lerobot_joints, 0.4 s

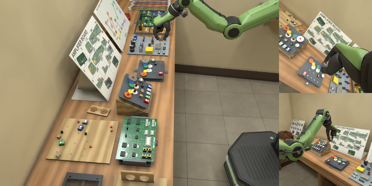R joints 54 6 74 -91 1, 706 -221 236, -1 -5 -100, 99 -10 0, 8, tips 15 30 124, 15 62 125, 6 44 63, -10 42 56. Torso joints 714. Base. Camera 859 990 894, -2 -77 -64, -100 5 -2
{"j1.pos": 53.8, "j2.pos": 5.9, "j3.pos": 74.0, "j4.pos": -91.1, "j5.pos": 1.4, "grip.pos": 9, "thumb_x.pos": 15.2, "thumb_y.pos": 29.6, "thumb_z.pos": 124.2, "index_x.pos": 15.3, "index_y.pos": 61.7, "index_z.pos": 125.4, "middle_x.pos": 6.5, "middle_y.pos": 44.0, "middle_z.pos": 63.2, "ring_x.pos": -10.2, "ring_y.pos": 42.1, "ring_z.pos": 55.9, "t1.pos": 713.5, "forward.pos": 0.0, "left.pos": 0.0, "turn_left.pos": 0.0}

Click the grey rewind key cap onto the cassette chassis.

{"j1.pos": 49.5, "j2.pos": 8.1, "j3.pos": 75.3, "j4.pos": -88.4, "j5.pos": 4.4, "grip.pos": 0, "thumb_x.pos": 16.2, "thumb_y.pos": 39.7, "thumb_z.pos": 121.8, "index_x.pos": 17.5, "index_y.pos": 51.8, "index_z.pos": 123.0, "middle_x.pos": 6.4, "middle_y.pos": 44.0, "middle_z.pos": 63.2, "ring_x.pos": -10.2, "ring_y.pos": 42.1, "ring_z.pos": 55.9, "t1.pos": 713.5, "forward.pos": 0.0, "left.pos": 0.0, "turn_left.pos": 0.0}
